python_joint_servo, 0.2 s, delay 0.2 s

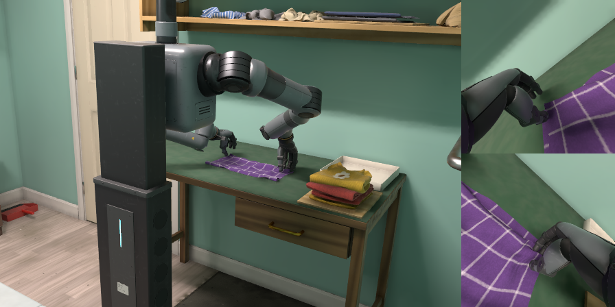R joints 59 42 -87 79 48 -49 69, 644 -140 20, -20 1 -98, 98 -1 -20, 20, tips 17 28 124, 25 64 125, 6 65 125, -14 66 121. L joints 28 34 -55 75 -25 -36 87, 685 156 40, 42 0 -91, -91 1 -42, 40, tips 17 -19 124, 26 -74 125, 6 -75 125, -15 -75 121. Torso joints 728. Base. Camera -1051 -901 637, 82 49 -29, 52 -85 3
right.servo_j([1.035, 0.731, -1.510, 1.373, 0.831, -0.851, 1.205])
right.gripper.move(0.020)
right.move_thumb(0.017, 0.028, 0.124)
right.move_index(0.025, 0.064, 0.125)
right.move_middle(0.006, 0.065, 0.125)
right.move_ring(-0.014, 0.066, 0.121)
left.servo_j([0.484, 0.599, -0.952, 1.304, -0.438, -0.627, 1.525])
left.gripper.move(0.040)
left.move_thumb(0.017, -0.019, 0.124)
left.move_index(0.026, -0.074, 0.125)
left.move_middle(0.006, -0.075, 0.125)
left.move_ring(-0.015, -0.075, 0.121)
torso.move(0.728)
base.move(0.000, 0.000, 0.000)

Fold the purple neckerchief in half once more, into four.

right.servo_j([1.047, 0.694, -1.506, 1.312, 0.857, -0.844, 1.174])
right.gripper.move(0.021)
right.move_thumb(0.017, 0.028, 0.123)
right.move_index(0.025, 0.066, 0.125)
right.move_ring(-0.015, 0.066, 0.121)
left.move_thumb(0.017, -0.018, 0.124)
left.move_index(0.026, -0.075, 0.125)
left.move_ring(-0.015, -0.076, 0.121)
